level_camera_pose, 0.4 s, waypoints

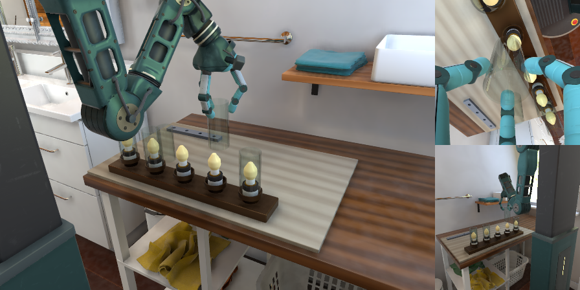R -11 268 742, 0 100 0, -100 0 -4, 46, tips 0 -32 152, 27 16 152, -27 15 152. Base. Camera 528, -2 44 90, 100 4 0
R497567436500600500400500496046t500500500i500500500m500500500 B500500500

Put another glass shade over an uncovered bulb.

R494570435500600499400500492031t500514495i482489492m518490493 B500500499
